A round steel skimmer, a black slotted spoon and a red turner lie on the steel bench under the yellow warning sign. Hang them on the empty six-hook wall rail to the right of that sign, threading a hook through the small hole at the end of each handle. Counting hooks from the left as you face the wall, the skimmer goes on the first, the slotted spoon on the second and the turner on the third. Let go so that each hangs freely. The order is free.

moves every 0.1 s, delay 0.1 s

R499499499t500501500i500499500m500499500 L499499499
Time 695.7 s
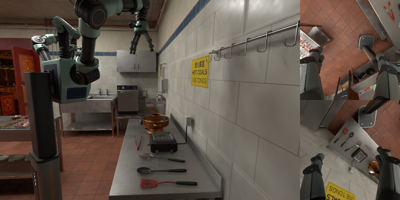C509 R488468478500600500427500568126t500425646i512574647m488574647e439440423 L323469641500600500573500432126t500575645i512426647m488426647e282442581

R503506499501497500500t500509500i500491500m500491500
R510516500502493501500t500512500i500488500m500488500
R520528501503486502500t500511500i500489500m500489500
R528539502504480502500t500508499i500490499m500490499 L501499498
R533546504506477501500t500507500i500489500m500489500
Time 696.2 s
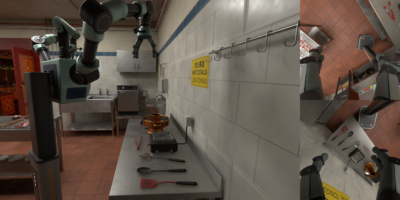C509 R492475478499600502420498560109t500436646i512562647m488562647e445445420 L323469641500600500574500432126t500575645i512426647m488426647e282442581

R533549506506476500500t500506500i500489500m500489500
R531548508506476499500t500506500i500488500m500488500
R528548509505476499500t500507500i500489500m500489500
R526548510505477498500t500507500i500489500m500489500
R524549511505477497500t500508500i500488500m500488500
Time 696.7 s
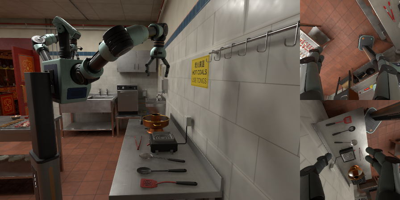C509 R511503482494599512401492515081t500447646i512545647m488545647e466469416 L324468641500600500574500432126t500575645i512426647m488426647e282442581

R523550512505477497500t500509500i500488500m500488500
R523550512505478496500t500509500i500488500m500488500e522559512
R522551514505478496500t500509500i500495500m500495500e519567516
R521553517505478495500t500509500i500495500m500495500e516566524
R521554520504478495500t500512500e511565527
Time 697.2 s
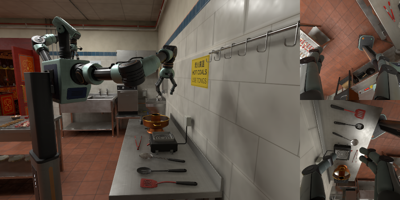C509 R524531489493598519404498473055t500459646i512531647m488531647e479500421 L323468641500600500574500432126t500575645i512426647m488426647e282442581

R519553521503478494500t500501500
R518552523502479494500t500510498i500491498m500491498
R517553525501479494500t500505500i500499500m500499500
R517551526500479494500t500511498i500494499m500494499
R516554527498479494500t500501501i500503501m500503501
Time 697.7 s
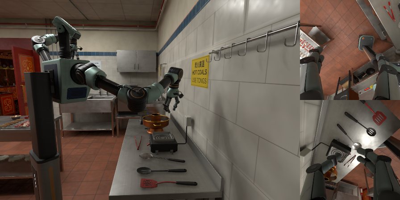C509 R534557500494598521419507441038t500470645i512525646m488525646e483531439 L323469641500600500574500432126t500575645i512426647m488426647e282442581

R514554528496479494500t500499500
R513552527495479494500
R511553527494478494500t500499500i500502500m500502500
R509554527492477494500
R506546524491480494500
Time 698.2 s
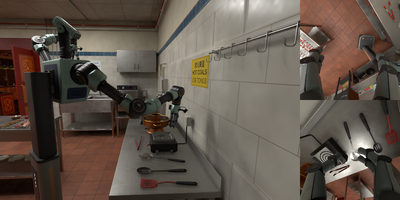C509 R542589516495599510454507412039t500471645i512527647m488527647e480548466 L323469641500600500574500432126t500575645i512426647m488426647e282442581

R504535518492484494500
R503520510495490496500
R501508503
hold
hold
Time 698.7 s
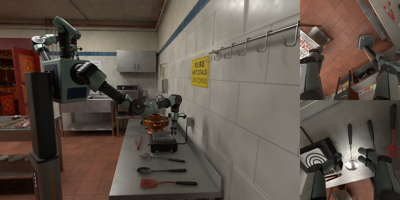C509 R544603523499600500473500404040t500471645i512528647m488528647e477551482 L323469641500600500574500432126t500575645i512426647m488426647e282442580

hold
hold
hold
hold
hold
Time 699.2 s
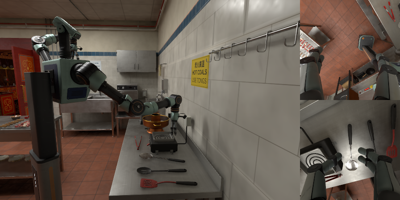C509 R544603523500600500473500404040t500471645i512528647m488528647e477551482 L323469641500600500574500432126t500575645i512426647m488426647e282442581

R499498498
hold
hold
R500500499
R500503499e500503501 L499503499e501503501
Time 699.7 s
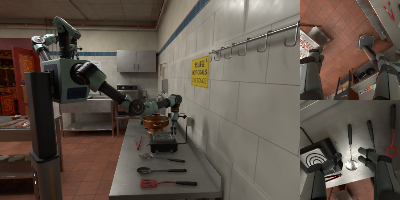C509 R544603523500600500473500404040t500471645i512528647m488528647e477551482 L323469641500600500574500432126t500575645i512426647m488426647e282442581

R499508499e500509500 L499508499e501508501
R499514499e500516500 L499514499e502514500
R499519499e500520501 L499520498e501520500
R500524499e500522501 L500524498e499523501
R500527499e499522501 L500527499e497525502
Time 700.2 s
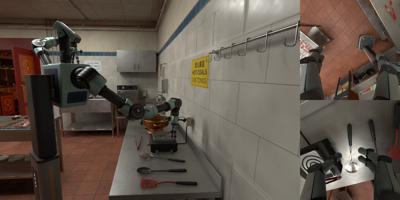C509 R544610523500600500473500404040t500471645i512528647m488528647e477557482 L323476641500600500574500432126t500575645i512426647m488426647e281448581

R499524499e499522501 L499524499e499523502
R499520500e500521501 L499521499e501521501
R499520500e500521501 L499520498e502520500
R500520499e500521501 L499520498e501521500
R500520499e500521500 L499520498e501521500
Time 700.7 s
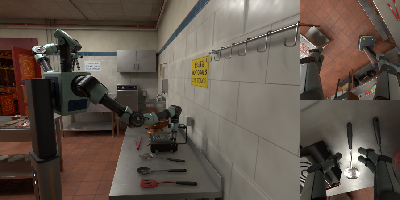C509 R544623523500600500473500404040t500471645i512528647m488528647e476569482 L323489641500600500574500432126t500575645i512426647m488426647e281461581

R500521499e500522500 L499521499e501521501
R499520499e500522501 L499521499e502521501
R499521499e500522501 L499522499e501521501
R499521499e500522501 L499521498e501521500
R499520499e500521501 L499520498e502520500
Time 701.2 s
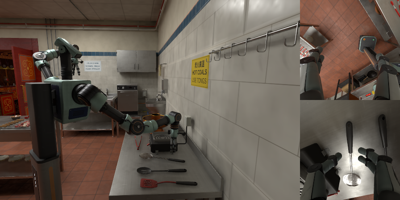C509 R544635523500600500473500404040t500471645i512528647m488528647e476581482 L323501641500600500574500432126t500575645i512426647m488426647e281472581

R499520499e500521501 L500520498e502520500
R500521499e500521501 L500521499e501520501
R500520499e500521501 L499520499e502520501
R500515500e501520500 L499515499e504517499
R499510500e501516500 L499511499e505513499
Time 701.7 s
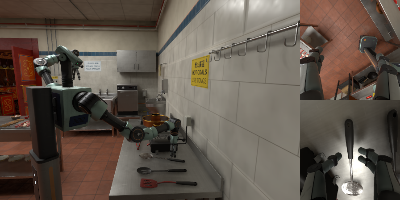C509 R544646523500600500473500404040t500471645i512528647m488528647e476592482 L323512641500600500574500432126t500575645i512426647m488426647e281484581

hold
hold
hold
hold
hold
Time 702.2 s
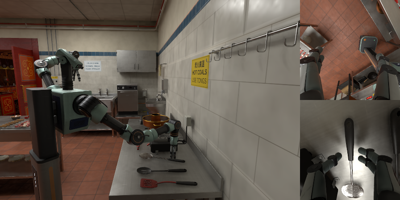C509 R544647523500600500473500404040t500471645i512528647m488528647e477596482 L323514641500600500574500432126t500575645i512426647m488426647e282487581

R498505499i500499500m500499500
R496510499500501499500t500502500i500498500m500498500
R496514499t500506499i500495499m500495499
R497514499t500503500i500497500m500497500
R499513499t500506499i500495499m500495499
